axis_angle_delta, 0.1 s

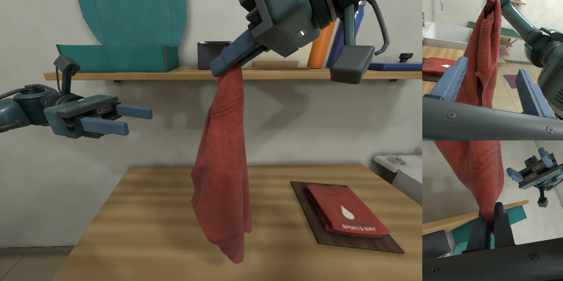R 390 -15 1326, 46 70 -55, -77 62 15, 6. L 395 140 1238, -21 -98 -5, -98 21 0, 64. Base. Head 0 28. Camera 120 0 1343, 88 0 -47, 0 -100 0

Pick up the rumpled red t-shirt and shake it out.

right position: -1.4 0.4 -0.9; rotation: -0.08 0.00 1.00 6.5; gripper: 0.7
left position: -0.2 -0.4 -0.9; rotation: -0.12 0.12 -0.98 4.1
base: 0.0 0.0 0.0
